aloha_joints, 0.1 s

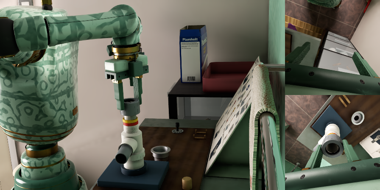R joints 138 72 -122 107 -114 110 -145, 447 -403 228, 0 0 -100, 63 77 0, 50. L joints 104 53 -95 135 123 -105 115, 364 191 153, 0 0 -100, 0 100 0, 110. Torso joints 269. Base. Camera 634 -1375 514, -15 95 -26, 99 14 -6
[1.818, 0.922, -1.666, 2.362, 2.142, -1.828, 2.013, 1.00, 2.413, 1.263, -2.136, 1.874, -1.989, 1.927, -2.523, 0.46, 0.269, 0.000, 0.000, 0.000]

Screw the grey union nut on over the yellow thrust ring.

[1.818, 0.923, -1.666, 2.362, 2.142, -1.828, 2.013, 1.00, 2.361, 1.277, -2.093, 1.882, -2.009, 1.923, -2.124, 0.37, 0.269, 0.000, 0.000, 0.000]
